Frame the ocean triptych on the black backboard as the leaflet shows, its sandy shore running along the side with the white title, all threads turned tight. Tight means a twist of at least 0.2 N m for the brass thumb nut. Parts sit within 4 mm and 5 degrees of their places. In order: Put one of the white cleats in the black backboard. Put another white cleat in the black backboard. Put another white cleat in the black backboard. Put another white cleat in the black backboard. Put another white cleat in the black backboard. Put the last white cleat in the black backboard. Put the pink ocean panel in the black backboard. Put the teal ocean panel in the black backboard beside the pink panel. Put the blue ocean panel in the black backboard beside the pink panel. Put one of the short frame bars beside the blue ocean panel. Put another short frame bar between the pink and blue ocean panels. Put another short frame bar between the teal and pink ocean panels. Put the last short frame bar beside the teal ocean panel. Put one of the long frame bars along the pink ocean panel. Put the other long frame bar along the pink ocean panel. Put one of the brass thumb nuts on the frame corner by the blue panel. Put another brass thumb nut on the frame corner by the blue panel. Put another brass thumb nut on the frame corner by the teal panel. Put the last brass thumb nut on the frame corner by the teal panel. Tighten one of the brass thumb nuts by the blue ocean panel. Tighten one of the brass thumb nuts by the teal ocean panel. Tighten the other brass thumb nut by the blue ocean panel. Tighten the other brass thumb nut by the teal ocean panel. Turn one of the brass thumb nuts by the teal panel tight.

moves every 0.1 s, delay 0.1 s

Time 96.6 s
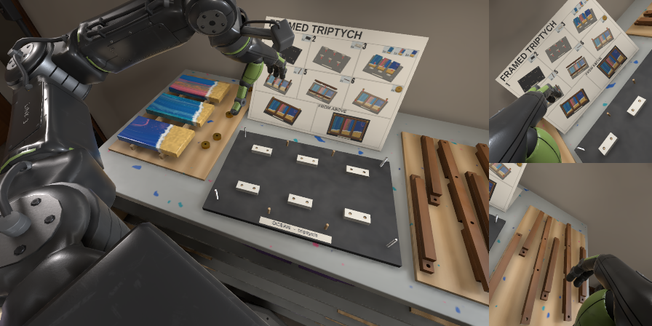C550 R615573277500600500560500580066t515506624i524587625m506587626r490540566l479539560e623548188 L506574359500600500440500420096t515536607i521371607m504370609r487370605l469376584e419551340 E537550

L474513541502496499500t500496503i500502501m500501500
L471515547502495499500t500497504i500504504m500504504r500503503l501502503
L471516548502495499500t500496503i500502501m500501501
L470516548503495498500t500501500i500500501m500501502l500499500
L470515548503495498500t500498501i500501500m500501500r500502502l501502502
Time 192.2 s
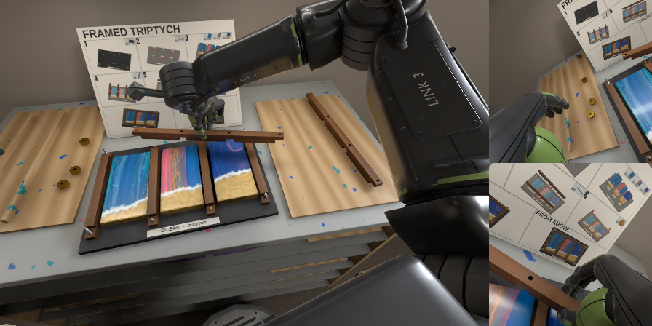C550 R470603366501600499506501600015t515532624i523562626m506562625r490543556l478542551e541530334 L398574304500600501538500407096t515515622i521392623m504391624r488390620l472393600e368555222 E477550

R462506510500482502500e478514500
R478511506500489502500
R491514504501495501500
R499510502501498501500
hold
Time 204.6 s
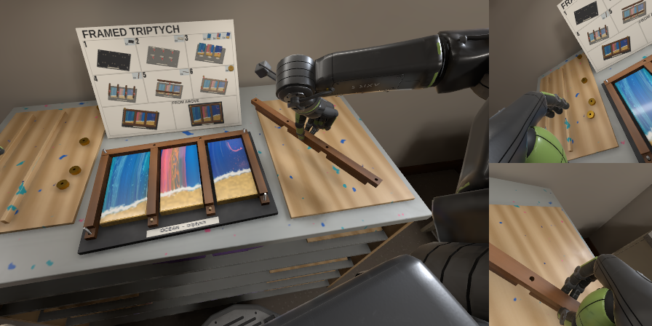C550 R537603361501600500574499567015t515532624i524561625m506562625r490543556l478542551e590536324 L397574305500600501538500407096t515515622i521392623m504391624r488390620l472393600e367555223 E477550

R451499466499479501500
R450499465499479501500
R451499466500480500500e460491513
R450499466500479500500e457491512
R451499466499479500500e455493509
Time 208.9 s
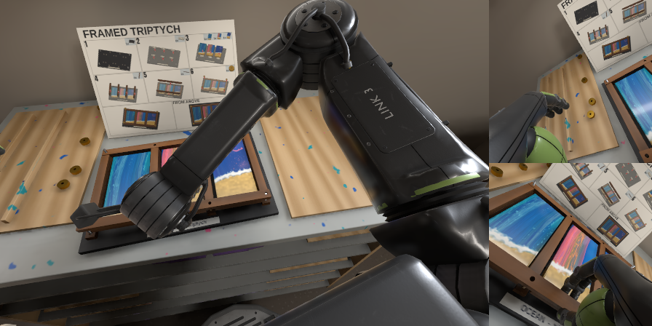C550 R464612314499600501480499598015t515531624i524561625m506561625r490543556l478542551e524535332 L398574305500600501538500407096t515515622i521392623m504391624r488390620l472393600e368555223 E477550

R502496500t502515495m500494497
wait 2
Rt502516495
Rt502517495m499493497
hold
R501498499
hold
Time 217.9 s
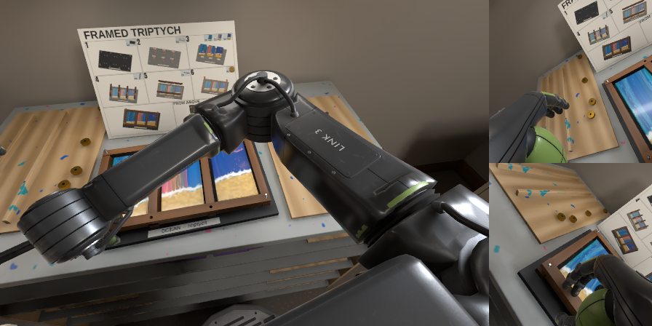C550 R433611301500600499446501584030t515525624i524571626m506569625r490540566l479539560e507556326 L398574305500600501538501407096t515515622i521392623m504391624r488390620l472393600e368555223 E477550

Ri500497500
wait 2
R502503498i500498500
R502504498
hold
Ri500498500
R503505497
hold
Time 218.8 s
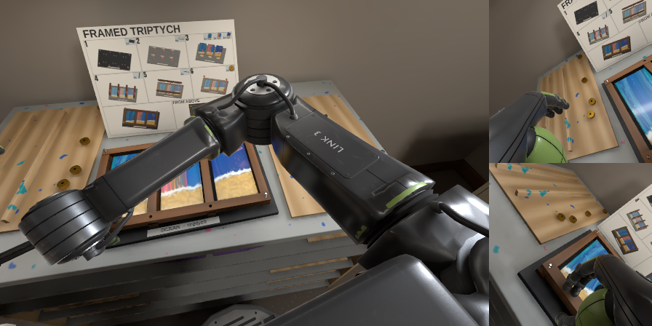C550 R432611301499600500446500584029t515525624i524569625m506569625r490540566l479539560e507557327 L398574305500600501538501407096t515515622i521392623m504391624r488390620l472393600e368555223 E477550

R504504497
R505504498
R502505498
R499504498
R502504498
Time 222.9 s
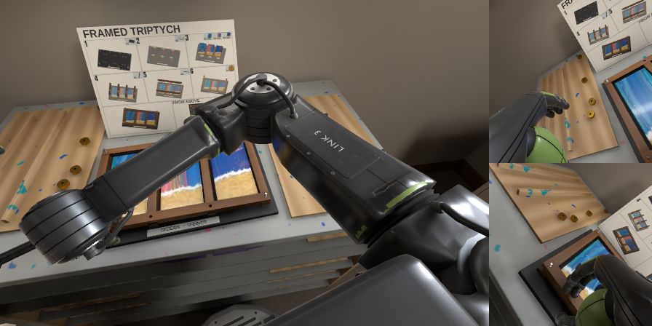C550 R433611301500600500445500584027t515525624i523567625m506567625r490540566l479539560e507557327 L398574305500600501538501407096t515515622i521392623m504391624r488390620l472393600e368555223 E477550

hold
Ri501502501m500502501
hold
R502500499
R502492499499501499500i501503501m500502501
hold
R501502499i499500500
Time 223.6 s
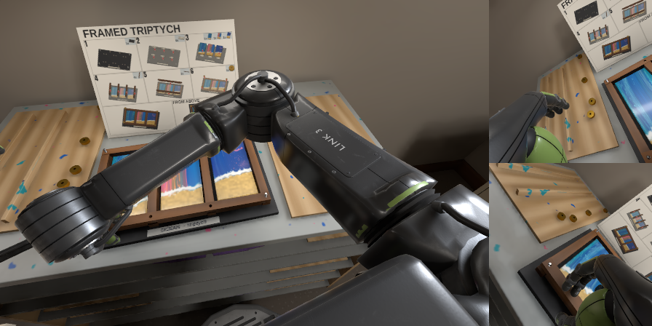C550 R433609301501600499446501584030t515525624i524569626m506569626r490540566l479539560e507556327 L398574305500600501538500407096t515515622i521392623m504391624r488390620l472393600e368555223 E477550

R501508498i499499499m500499499
hold
Ri500499499
R502502499
Ri500498500
R502502499
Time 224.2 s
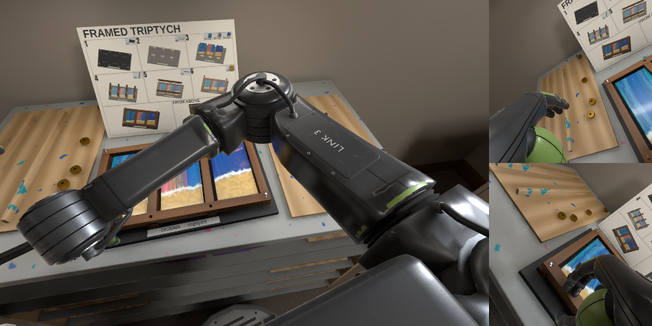C550 R433611301500600499446501584028t515525624i524569625m506568625r490540566l479539560e507556326 L398574305500600501538501407096t515515622i521392623m504391624r488390620l472393600e368555223 E477550

R502503499
R502504499
hold
R502504498
R502505498i500499501
R503505498
R505505498m500501501
R504505497
R500505497i500499500
R500505498
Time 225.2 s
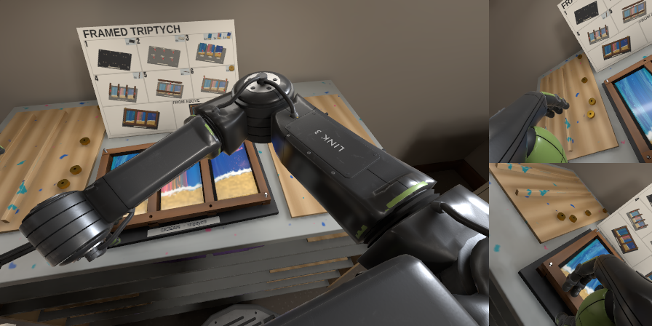C550 R433611301500600500446500584029t515525624i524569626m506569626r490540566l479539560e507556327 L398574305500600501538501407096t515515622i521392623m504391624r488390620l472393600e368555223 E477550

R504505499
R504504499i501500500
R499500500
R498500499i500501499
R501503499i500501500
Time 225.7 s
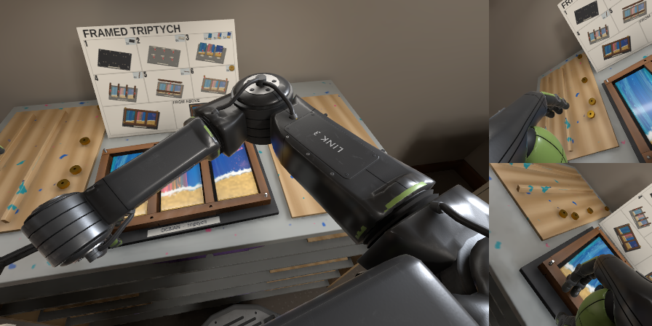C550 R433612301501600499446501584028t515525624i524567626m506569626r490540566l479539560e507557326 L398574305500600501538500407096t515515622i521392623m504391624r488390620l472393600e368555223 E477550

R503503500
hold
hold
R503493500500500500500
R504483500
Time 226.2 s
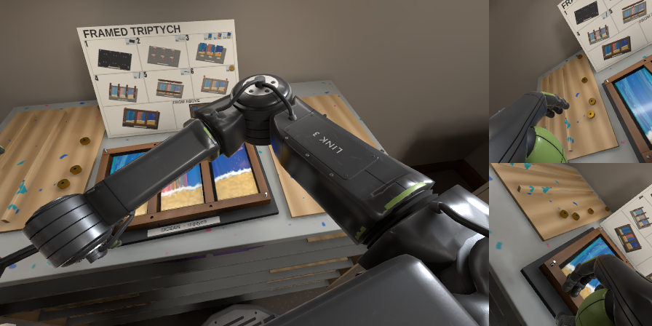C550 R433613301500600499446501584028t515525624i524568625m506568625r490540566l479539560e507557326 L398574305500600501538501407096t515515622i521392623m504391624r488390620l472393600e368555223 E477550

R508473503m500500499
R515469508
R530473518500502500500
R543479526500503500500
R549482530500503500500
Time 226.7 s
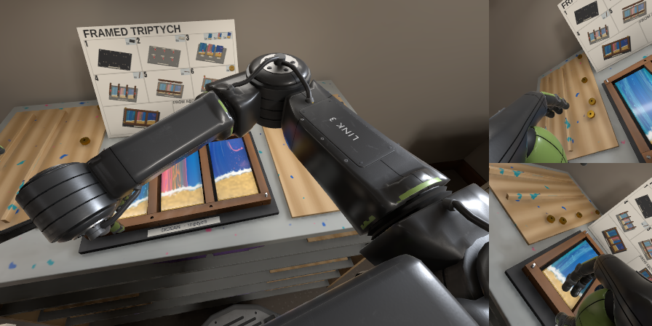C550 R440601305500600499447501585029t515525624i524568626m506569625r490540566l479539560e514550331 L398574305500600501538501407096t515515622i521392623m504391624r488390620l472393600e368555223 E477550

R549483531500502500500e554494515
R549483530500502500500e557495511
R549483530500503499500e559495507
R549483530500503499500
R548483530500503499500
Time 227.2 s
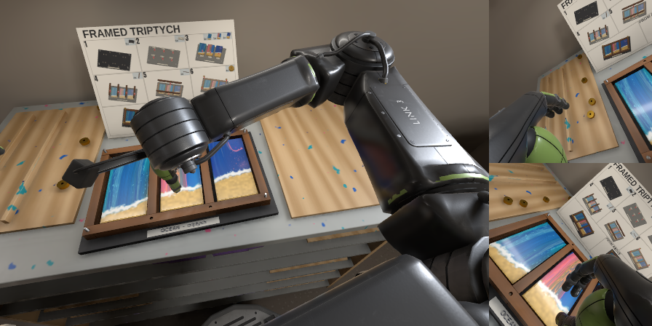C550 R466592321500600500451500587029t515525624i524568626m506569625r490540566l479539560e545546338 L398574305500600501538501407096t515515622i521392623m504391624r488390620l472393600e368555223 E477550

R548483531500503500500
R549483531500503500500
R549483530500503500500
R549482530500503500500
R548483530500502500500
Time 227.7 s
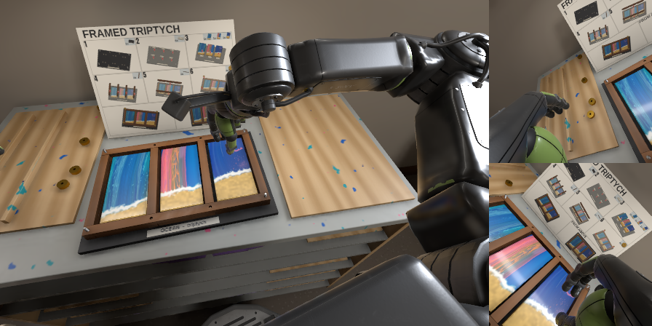C550 R493583338500600500456500590029t515525624i524568626m506569625r490540566l479539560e578545332 L397574305500600501538501407096t515515622i521392623m504391624r488390620l472393600e368555223 E477550

R547483530500502500500
R542485526500503500500
R535487521
R527490516500502500500
R520492512
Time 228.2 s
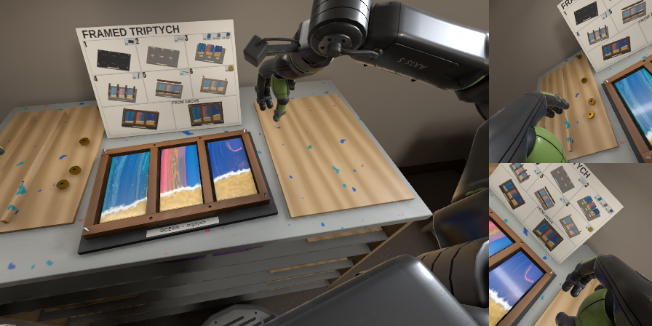C550 R516575353500600500460500592029t515525624i524568626m506569625r490540566l479539560e598547319 L397574305500600501538501407096t515515622i521392623m504391624r488390620l472393600e367555223 E477550

R510496506
hold
R500499499
hold
hold
hold
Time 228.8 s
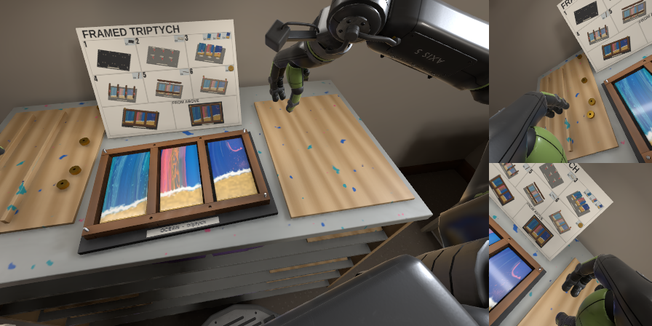C550 R521573357500600500461500592029t515525624i524568626m506569625r490540566l479539560e602547317 L397574305500600501538500407096t515515622i521392623m504391624r488390620l472393600e367555223 E477550

R500499498
hold
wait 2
B500501498
B499503490
B498507479
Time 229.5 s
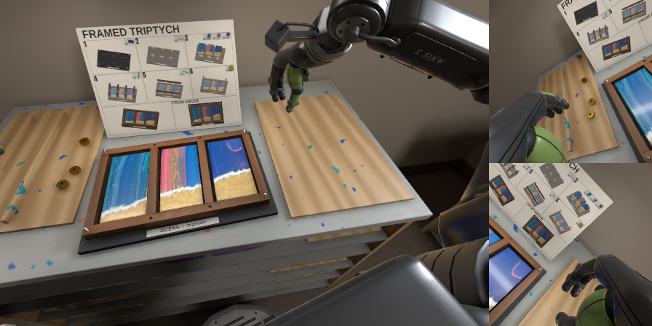C550 R521573356500600500461500592029t515525624i524568626m506569625r490540566l479539560e602547317 L397574305500600501538501407096t515515622i521392623m504391624r488390620l472393600e367555223 E477550

R499499498 B498510469
B497514459
B497517450
B496519441
B496521434
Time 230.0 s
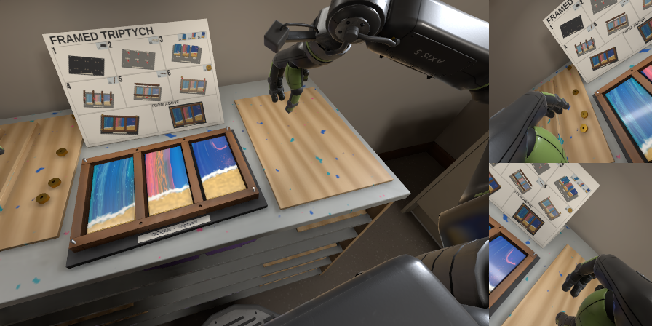C550 R521573356500600500461500592029t515525624i524568626m506569625r490540566l479539560e601547317 L397574305500600501538501407096t515515622i521392623m504391624r488390620l472393600e367555223 E477550

B496523430
B496525425
B495526421
B495526421
B495526422
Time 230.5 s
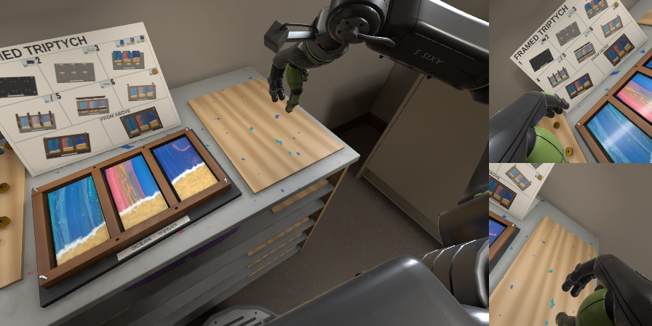C550 R521573356500600500461500592029t515525624i524568626m506569625r490540566l479539560e601547317 L397574305500600501538500407096t515515622i521392623m504391624r488390620l472393600e367555223 E477550

B496525425
B496524428
B496523432
B496520438
B497517447
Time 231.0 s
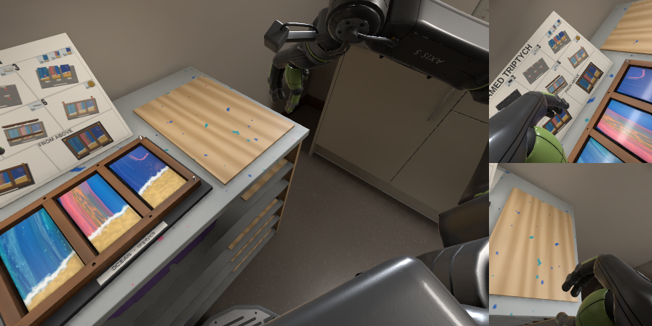C550 R521573356500600500461500592029t515525624i524568626m506569625r490540566l479539560e602547317 L397574305500600501538500407096t515515622i521392623m504391624r488390620l472393600e367555223 E477550

B497515455
B497512464
B498508475
B499505486
hold
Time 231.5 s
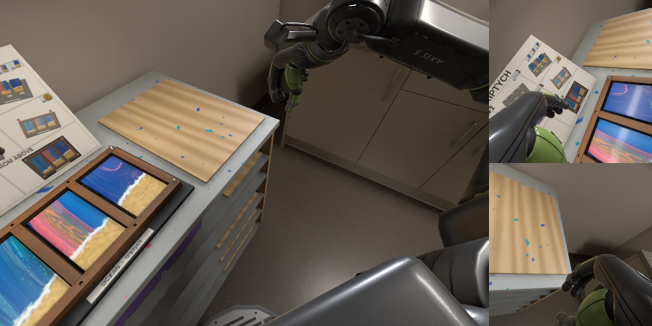C550 R521573356500600500461500592029t515525624i524568626m506569625r490540566l479539560e602547317 L397574305500600501538500407096t515515622i521392623m504391624r488390620l472393600e368555223 E477550

hold
B500500500 E501500
E512500
E536500
E567500
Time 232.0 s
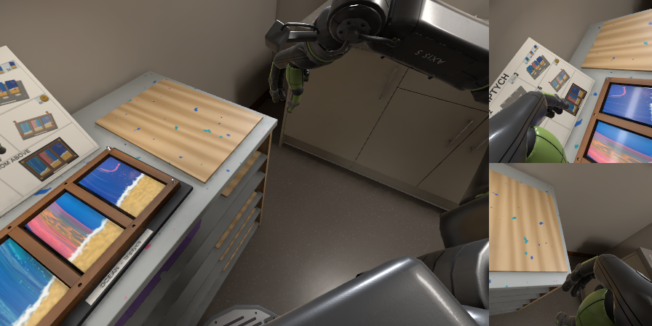C550 R522573356500600500462500593029t515525624i524568626m506569625r490540566l479539560e602547315 L398574306500600501537500407096t515515622i521392623m504391624r488390620l472393600e367555224 E478550

E599500
E626500
E644500
E651500
E646500
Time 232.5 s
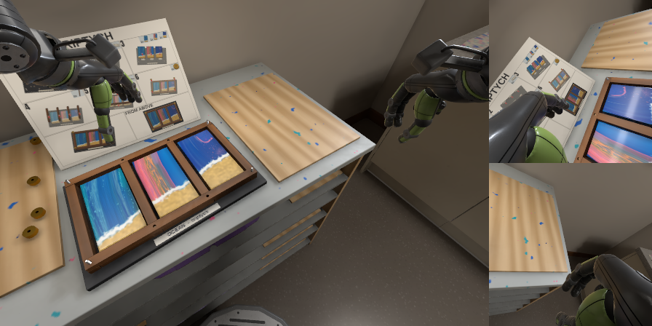C550 R581573328500600500514500599029t515525624i524568626m506569625r490540566l479539560e630547252 L448574347500600500485501401096t515515622i521392623m504391624r488390620l472393600e380555292 E508550

E630500
E603500
E569500
hold
hold
